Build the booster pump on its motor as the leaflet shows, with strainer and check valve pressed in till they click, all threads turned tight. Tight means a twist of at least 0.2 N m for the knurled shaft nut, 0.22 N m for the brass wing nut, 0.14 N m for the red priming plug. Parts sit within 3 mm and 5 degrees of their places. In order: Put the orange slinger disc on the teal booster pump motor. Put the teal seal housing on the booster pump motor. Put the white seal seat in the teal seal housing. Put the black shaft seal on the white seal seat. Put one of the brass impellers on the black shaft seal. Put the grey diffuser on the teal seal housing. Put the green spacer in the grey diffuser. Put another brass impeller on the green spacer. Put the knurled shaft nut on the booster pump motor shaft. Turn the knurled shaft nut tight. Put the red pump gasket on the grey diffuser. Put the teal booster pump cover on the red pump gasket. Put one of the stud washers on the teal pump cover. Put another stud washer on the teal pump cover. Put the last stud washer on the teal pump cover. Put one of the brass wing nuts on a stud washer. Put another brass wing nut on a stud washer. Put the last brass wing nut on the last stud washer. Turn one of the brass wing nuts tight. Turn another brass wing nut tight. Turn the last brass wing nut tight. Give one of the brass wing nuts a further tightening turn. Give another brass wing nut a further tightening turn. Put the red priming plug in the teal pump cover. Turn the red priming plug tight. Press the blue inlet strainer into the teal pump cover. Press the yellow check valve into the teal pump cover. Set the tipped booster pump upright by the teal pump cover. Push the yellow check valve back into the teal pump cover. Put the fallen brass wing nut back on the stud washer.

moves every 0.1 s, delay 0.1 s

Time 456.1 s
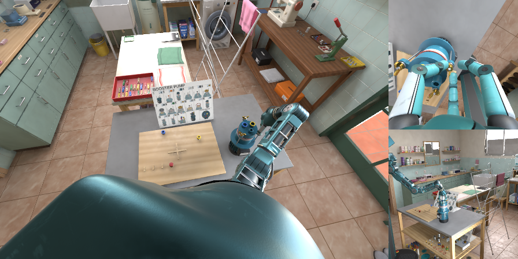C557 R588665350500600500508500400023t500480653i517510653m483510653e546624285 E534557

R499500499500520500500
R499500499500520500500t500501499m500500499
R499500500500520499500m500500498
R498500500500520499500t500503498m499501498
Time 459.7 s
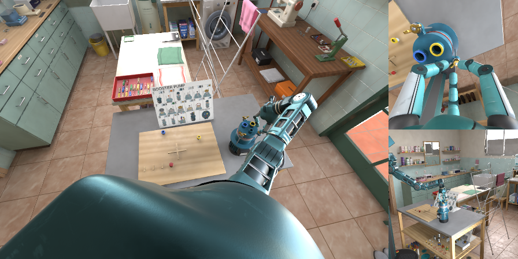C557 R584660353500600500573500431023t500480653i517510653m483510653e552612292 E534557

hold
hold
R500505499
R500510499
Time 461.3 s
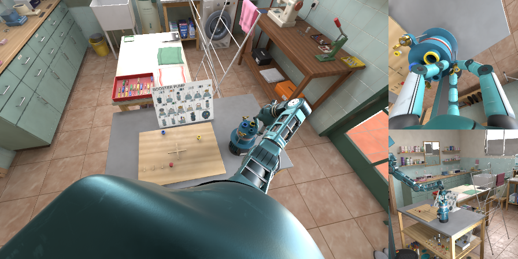C557 R584665353500600500553500415024t500480653i516509653m481511653e550616290 E534557

R500501500500520500500m505497497
R499500499500519500500i504502500m510494496
R498500499500512500500i506503500m514492494
Ri507504501m516490494
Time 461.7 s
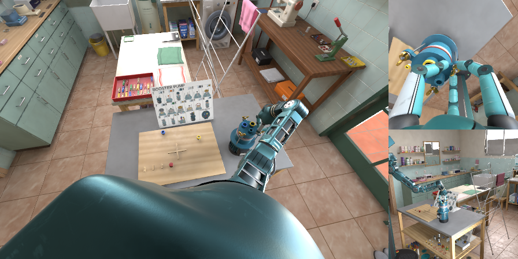C557 R585665354500600501529501404025t500480653i516509652m479512653e547620288 E534557

R498500499
hold
R500500499500503500500
R500500500500509500500
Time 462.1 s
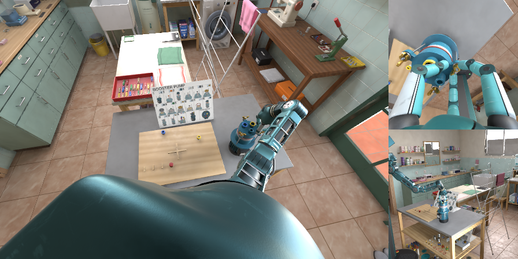C557 R585665353500600500528500404024t500480653i518510651m482511653e547621288 E534557

R501500500500516500500
R501500500500520500500
R501500500500520500500i499500501m502499499
R500500500500513500500i499499502m503498498
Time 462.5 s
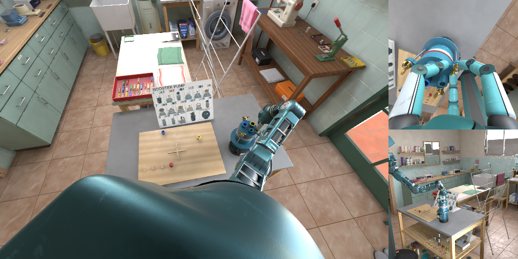C557 R585665354500600500508500400025t500480653i518510651m481511653e545622287 E534557

Ri498499503m506497498
Ri500500503m510494495
Ri503502503m514492494
R497501500500502500500i505503501m518490492
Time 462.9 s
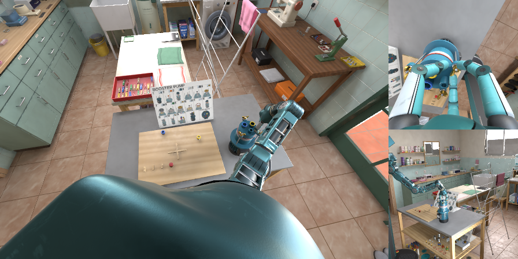C557 R586665354500600500501500400025t500480653i515509654m479512654e544623287 E534557

R498501499500509500500
R499501499500516500500
R499501500500520500500i503502498m507496498
R499501500500519501500i505503498m510494497
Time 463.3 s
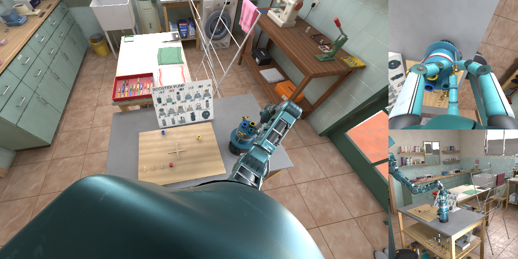C557 R586665353500600500487501401025t500480653i515509653m479512654e543624286 E534557

R498501500500513501500i506503498m514492495
Ri507504499m518490492
R497500500i509505502m519489491
Ri509505504m519489490
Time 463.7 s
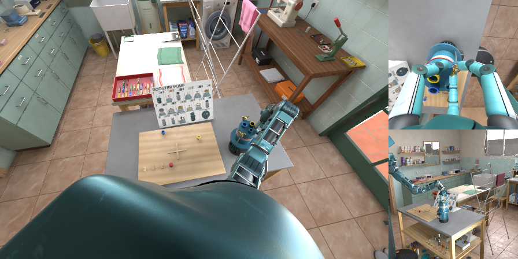C557 R586665353499600501474500403025t500480653i517510650m479512653e542625286 E534557

hold
R498499500500500499500
R498499500500497499500
R498500500500495500500
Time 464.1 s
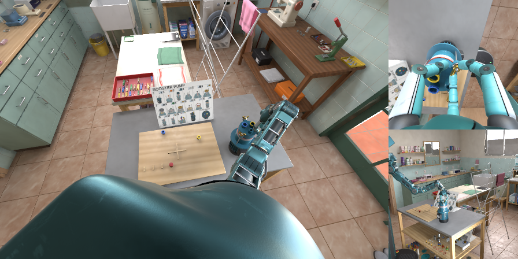C557 R586665353500600500476500403025t500480653i518510651m481511653e542625286 E534557

R499499500500494500500
R499497500500494500500
R500494500500495500500
R498485503500494500500i496498501m500500501
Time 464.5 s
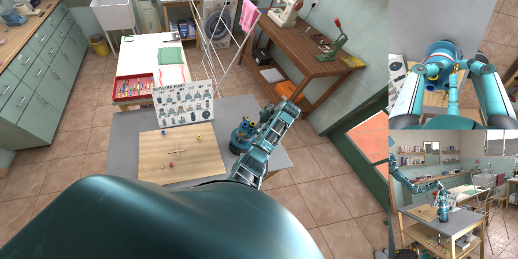C557 R585665353500600500487500401024t500480653i519511652m483510652e543625286 E534557

R496475507500492500500i494496501m499501501
R492474512500487500500i490494500m498501502
R488484514500483500500i497498499m498501501
R487490516500482500500i501501499
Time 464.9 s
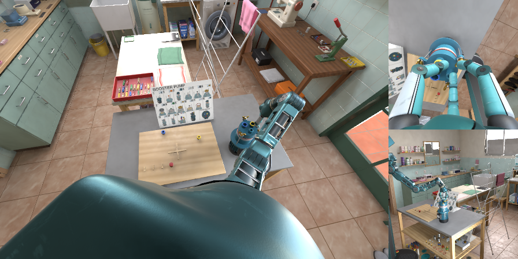C557 R583656357500600500503500400021t500480653i514508654m483510653e545621290 E534557

R488492517500482500500m500500499
R488495517500481501500i503502500
R488497516500481501500
R488499515500481500500
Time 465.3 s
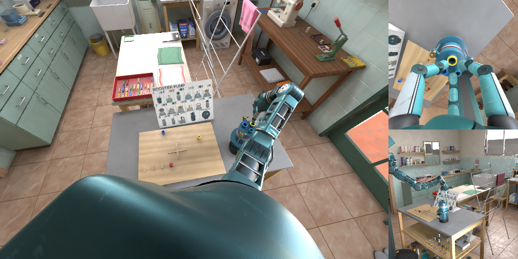C557 R578654364500600500530500405022t500480653i516509653m483510652e546615295 E534557

R487501516501481499500
R487505516502481499500
R488508516502482499500
R489511515503483498500
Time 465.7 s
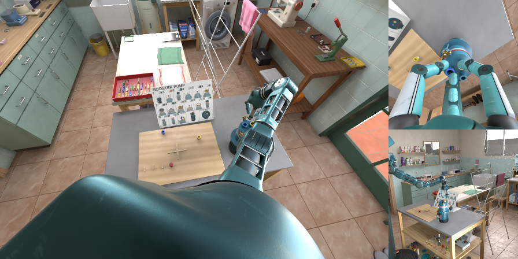C557 R572655371501600501555501417023t500480653i517510653m483510652e546609300 E534557

R490513513504484498500
R491512510504487498500
R494508507503491498500
R497504504502495499500
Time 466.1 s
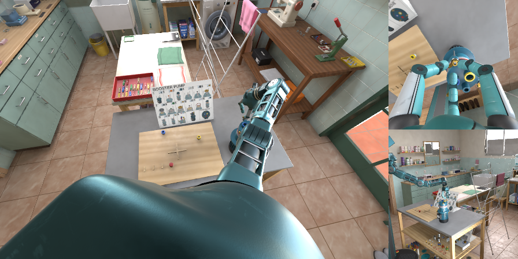C557 R568660376503600507572502430023t500480653i517510653m483510652e544605304 E534557

hold
hold
hold
R501501499500500502500
R501502499500499504500
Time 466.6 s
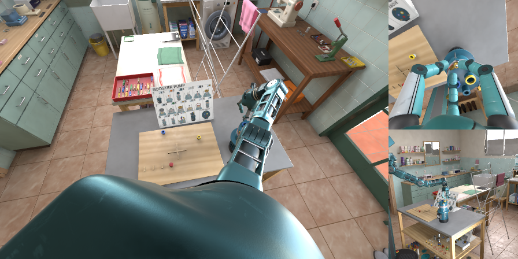C557 R568660377504600508574503433023t500480653i517510653m483510652e544605304 E534557

R501504500500499504500
R501507500500499504500
R501509500
R500509500
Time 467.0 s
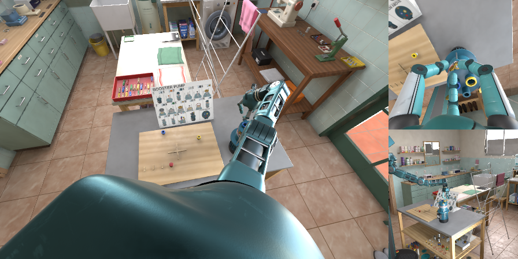C557 R568662377499600508574506433023t500480653i517510653m483510652e547600305 E534557

R500506500
hold
hold
R500500500
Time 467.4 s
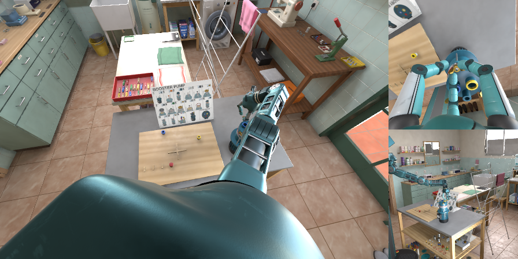C557 R568665377497600508574507434023t500480653i517510653m483510652e548599306 E534557

R500501500500501500500
R500500501500508501500
R501500501500515501500
R501500501500519502500
R501500501500520502500
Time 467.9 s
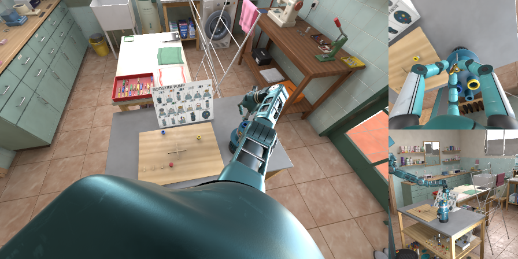C557 R568665377497600508567508426023t500480653i517510653m483510652e546603304 E534557

R501500501499520501500
R501500500499520501500i500500499m503498499
R501500500499520502500m505497499
R500500500500520502500i501501499m508496498
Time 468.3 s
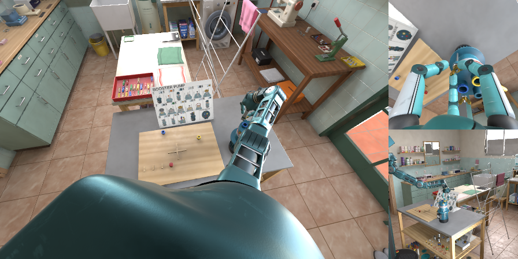C557 R569665377497600508542508410024t500480653i517510652m480511653e543610301 E534557

R500500499500520501500i502501500m510494497
R500500500499520501500m511493496
R501500500499520502500
R501500500500520502500
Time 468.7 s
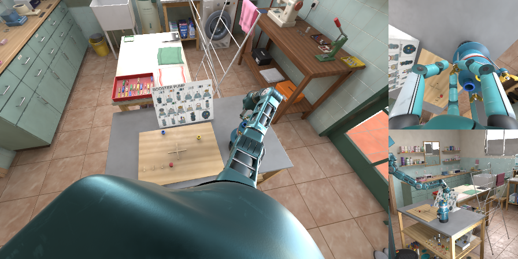C557 R569665378497600508515508401024t500480653i517510652m482510653e540615299 E534557

R501500500500521501500
R501500500499521501500
R501500500499521501500i499500501m501499498
R501500500499519501500i499500502m502499497
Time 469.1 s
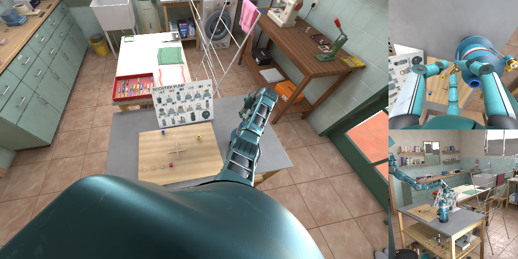C557 R570665378497600508489508401024t500480653i517510652m482510654e537617298 E534557

R500500500500512501500i500500503m504498496
R498500500500505501500m508495495
Ri504502502m513492493
Ri507504501m517490492
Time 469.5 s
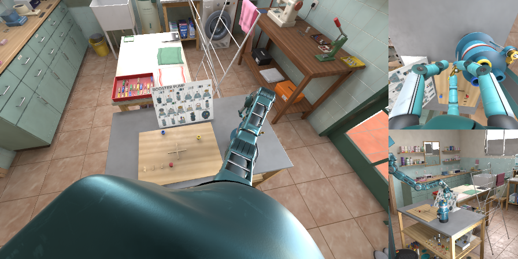C557 R571665377497600508469507405025t500480653i515508653m478513653e536618298 E534557

hold
R497500501500498500500
R498500501500496500500
R498500500501494500500
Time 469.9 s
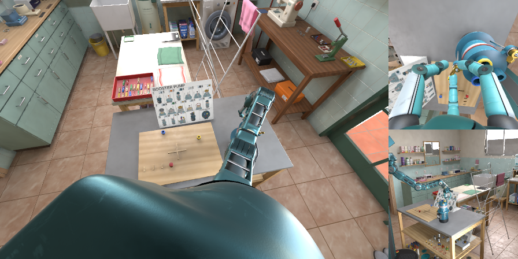C557 R571665377498600508470507405024t500480653i517510652m481511652e536618298 E534557

R499500500501494500500
R499499500500494500500
R500496500500494500500
R500487500500494499500i497498499m499501502
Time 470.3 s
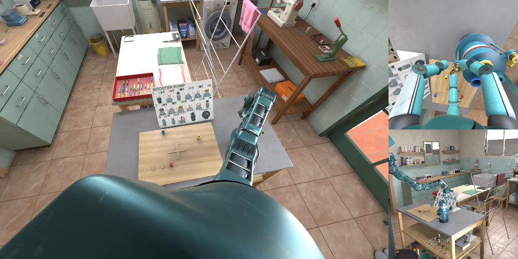C557 R570665377497600508480507402024t500480653i519511653m484509651e537618298 E534557

R501478499499493499500i494497498m498501503
R501478499498489499500i491495496m496502504
R500486497497485499500i497498499m498501501
R499490498496483498500i501501500m500500499
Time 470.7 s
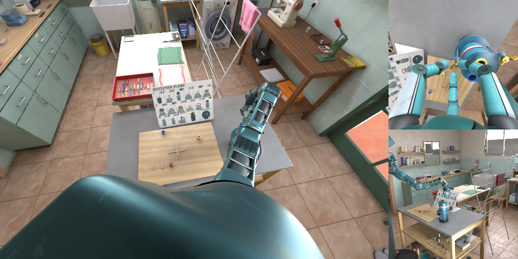C557 R570658377498600506492506400022t500480653i515509652m482510654e539615300 E534557

R500491499497482498500m501499498
R500494498497482499500i503502501
R500495497498482499500
R499496497499482500500
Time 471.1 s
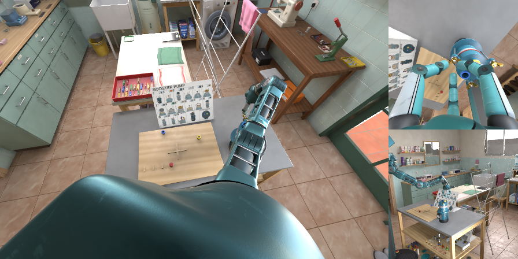C557 R570655376500600502518502402022t500480653i516509652m483510653e541610302 E534557

R499497498499482500500
R500498498499482500500
R500499498500482500500
R500501497500482500500
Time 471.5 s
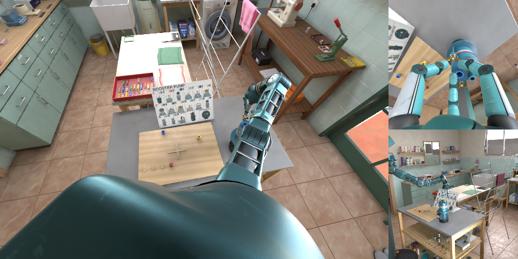C557 R570653376500600500541500409023t500480653i517510652m483510653e544606304 E534557

R500501497500482500500
R500503497500482500500
R499504498500482499500
R499507498500482498500
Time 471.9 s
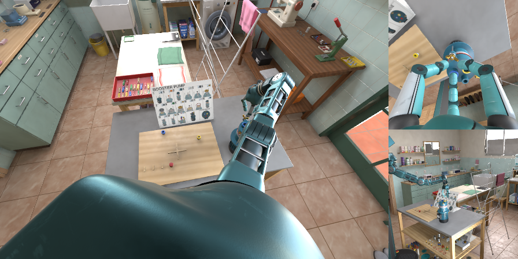C557 R570654374501600500566500425023t500480653i517510652m483510653e546601305 E534557

R499509498501482497500
R499511497501483496500
R499510498500485496500
R500509498500488497500
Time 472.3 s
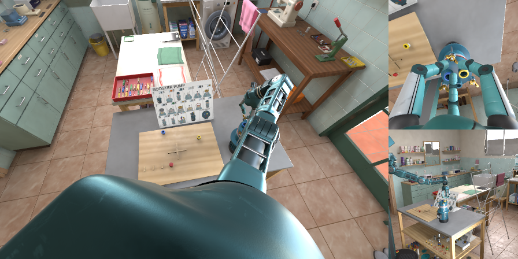C557 R570657373504600502582498442023t500480653i517510652m483510653e547598306 E534557

R500506499500491498500
R500504499500495499500
hold
hold
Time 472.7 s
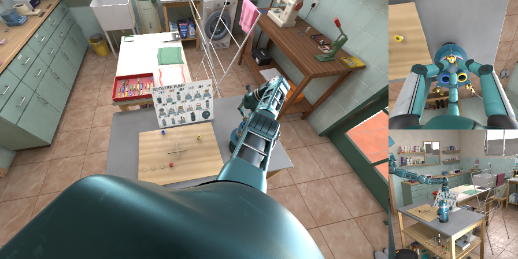C557 R570661373508600503590494457023t500480653i517510652m483510653e547596308 E534557

R500503499500503500500
R500506499500504500500
R500510500500503500500
R500511501
